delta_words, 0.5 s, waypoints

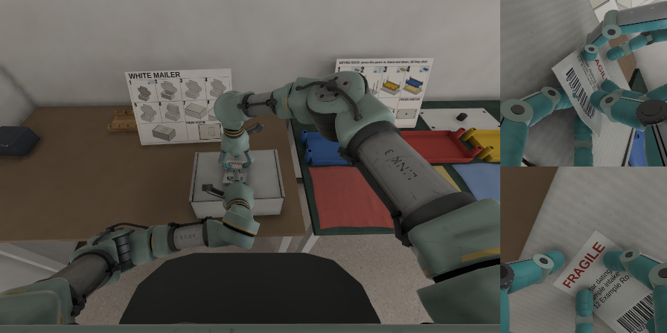R -46 586 477, 0 100 7, 5 7 -100, 42, tips 0 -29 146, 25 15 147, -25 15 147. L -39 579 388, -6 50 86, -4 -87 50, 16, tips 0 16 146, 15 -8 147, -13 -8 146. Base. Head 0 52. Camera 721, 0 79 61, 100 0 0

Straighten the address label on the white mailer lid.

R down 1 tipaway 0 open 1t500500500i500500500m499499500 L right 1 up 1 near 7 tipaway 0 close 1t500500500i499500499m499500500 B500500500
